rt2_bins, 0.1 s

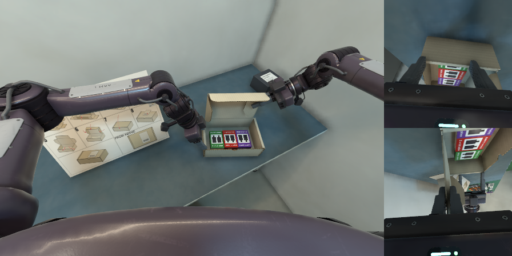R 542 -249 965, -5 82 -57, -100 -5 2, 7. L 438 -44 884, 1 -42 -91, 100 6 -1, 80. Base. Head 0 56. Camera 125 -2 1419, 56 0 -83, 0 -100 0

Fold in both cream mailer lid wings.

0 128 128 128 128 128 128 255 131 129 129 128 128 124 71 128 128 128 128 128
